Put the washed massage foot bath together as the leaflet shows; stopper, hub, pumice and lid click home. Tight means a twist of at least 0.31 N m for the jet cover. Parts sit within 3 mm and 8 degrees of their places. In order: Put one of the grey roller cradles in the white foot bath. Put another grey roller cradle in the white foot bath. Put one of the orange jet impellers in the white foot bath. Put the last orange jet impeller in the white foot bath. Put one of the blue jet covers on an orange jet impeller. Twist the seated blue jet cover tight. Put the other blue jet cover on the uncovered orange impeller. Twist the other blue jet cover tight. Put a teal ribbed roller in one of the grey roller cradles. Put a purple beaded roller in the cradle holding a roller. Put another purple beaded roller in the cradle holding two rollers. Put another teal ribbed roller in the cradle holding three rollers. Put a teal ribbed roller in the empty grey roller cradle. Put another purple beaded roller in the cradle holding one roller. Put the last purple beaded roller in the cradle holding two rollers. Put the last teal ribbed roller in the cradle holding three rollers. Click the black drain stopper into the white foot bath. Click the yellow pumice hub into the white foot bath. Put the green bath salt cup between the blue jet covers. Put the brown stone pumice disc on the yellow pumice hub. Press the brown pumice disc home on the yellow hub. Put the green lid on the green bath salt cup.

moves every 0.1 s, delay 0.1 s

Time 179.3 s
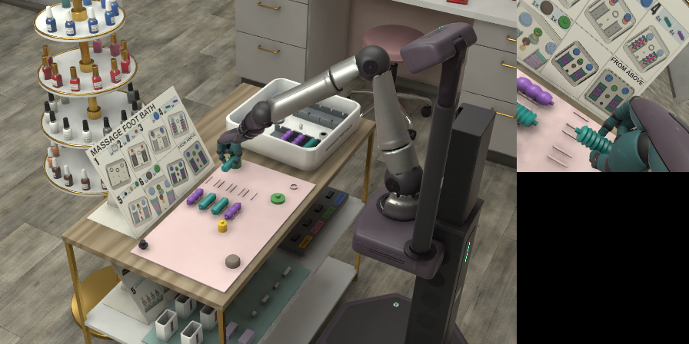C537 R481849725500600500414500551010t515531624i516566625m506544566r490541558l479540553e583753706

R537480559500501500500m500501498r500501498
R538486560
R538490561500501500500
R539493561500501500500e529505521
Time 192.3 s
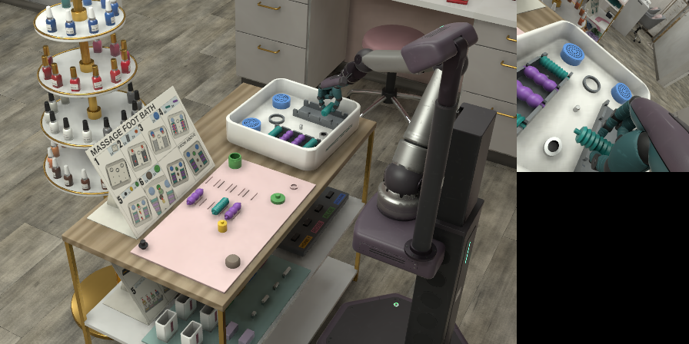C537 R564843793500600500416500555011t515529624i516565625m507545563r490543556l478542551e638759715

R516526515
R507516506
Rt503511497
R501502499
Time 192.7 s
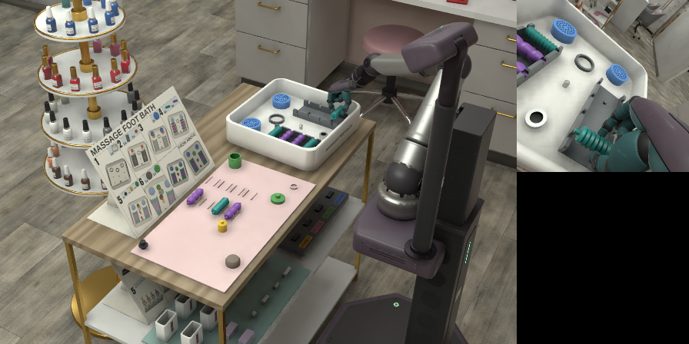C537 R572852800500600500417500555011t515529624i516565625m507545563r490543556l478542551e642764721

hold
hold
Rt500511497i501489497
hold
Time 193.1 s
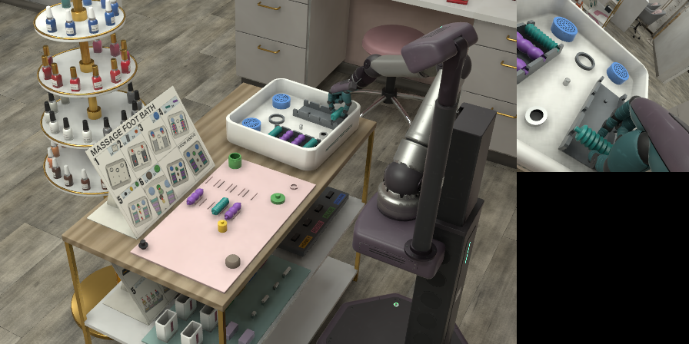C537 R572852800500600500417500555010t517529624i516565625m507545563r490543556l478542551e642764721

hold
R499499499
hold
R499499498
hold
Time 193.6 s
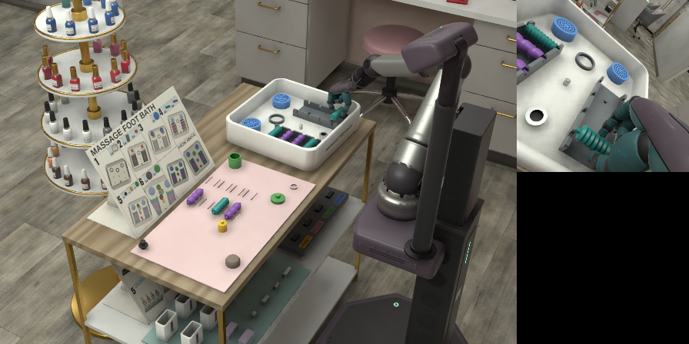C537 R572852800500600500417500555010t516529624i515565625m507545563r490543556l478542551e642764721

hold
hold
R500500500
R500501500501498500500
R500502500501497500500
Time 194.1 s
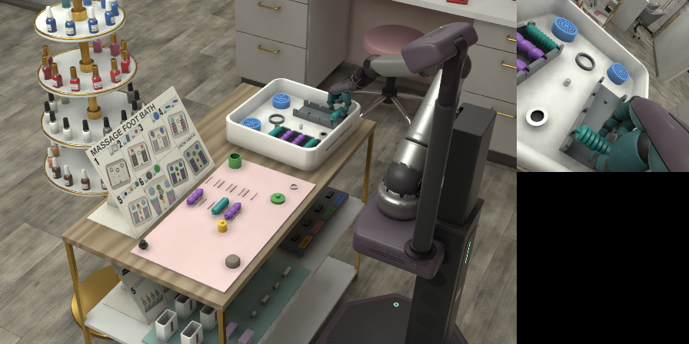C537 R572852800500600500417500555010t516529624i515565625m507545563r490543556l478542551e642764721

R500504500501497500500
R501505500
R500506499t499511497
R500506499
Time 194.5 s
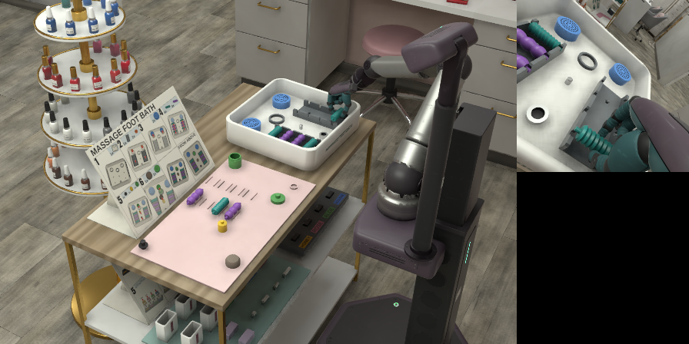C537 R572854800500600501415500553010t516529624i515565625m507545563r490543556l478542551e643765722

R500507499
R500507499
R500507499
R500506499
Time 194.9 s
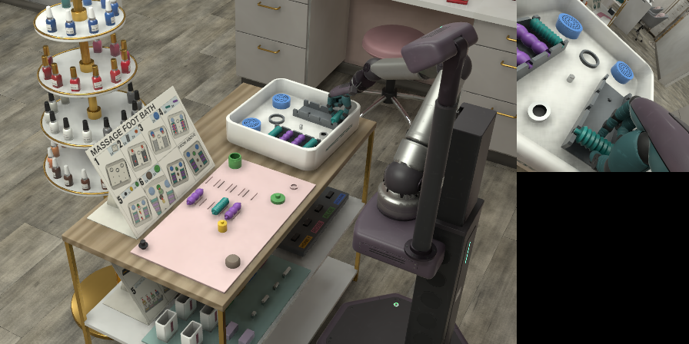C537 R572856800500600501415500553010t515530624i515565625m507545563r490543556l478542551e643766723

R500506499
R500506499
R500505499
hold
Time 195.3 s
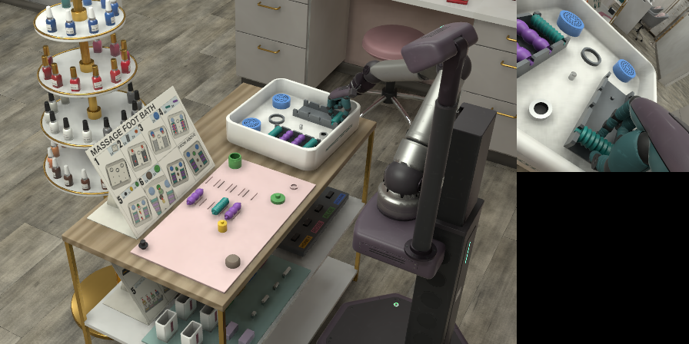C537 R572858800500600501415500553010t515530624i515565625m507545563r490543556l478542551e643767724

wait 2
R500500499t501505499i501494499
R500499499t500499500i500499500
Rt500498500i500502500
R500496499t500496500i500504500
R500486498t500496500i500504500
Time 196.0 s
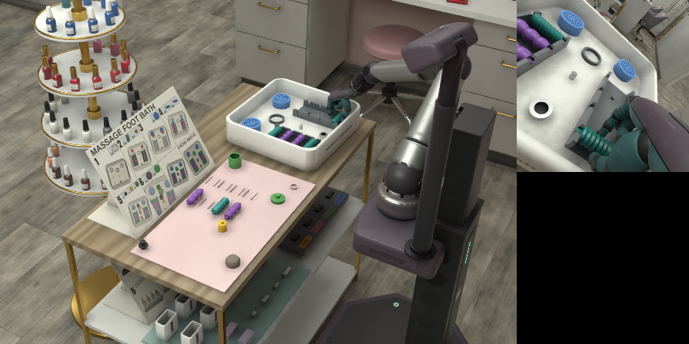C537 R572858800500600501415500553013t515527624i515567625m507545563r490543556l478542551e643767724

R497474496m500500501r500500501l500500501
R484467485t500498500i500502500m500499505r500500503l500498504
R469466472500499500500t500498500m500500506r500499503l500499503
R456472460m500500506r500498507l501498505
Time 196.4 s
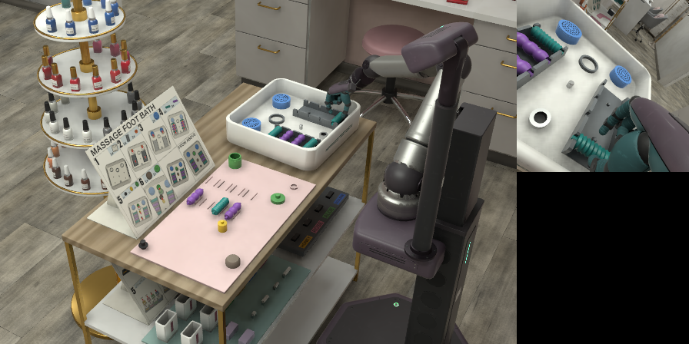C537 R570851798500600501415500553019t515524624i515571625m507544566r490542558l478540553e642764721

R449479454m500500506l501500503e472477476
R447485451r500500504l500500503e469478478
R446490450m499499503r500500502l500500502e468480479
R446492450r500500502
